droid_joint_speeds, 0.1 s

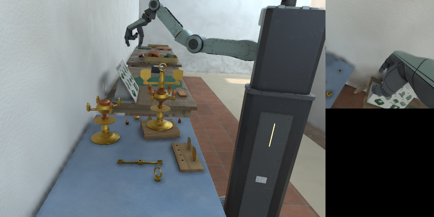R joints -71 83 47 14 -94 -20, 277 782 456, 3 3 -100, -11 99 2, 31, tips 19 22 149, 20 90 150, 8 52 89, -14 48 79. Torso joints 569. Base. Camera -1166 289 602, 92 18 -35, 21 -98 5

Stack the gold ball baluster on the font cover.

[-0.03, 0.01, 0.00, 0.01, -0.01, -0.06, 0.73, 0.000, 0.000, 0.000, 0.000, 0.000, 0.000, 0.000, 0.000, 0.000, 0.000, 0.000, 0.000, 0.000, 0.248, 0.004, 0.35]
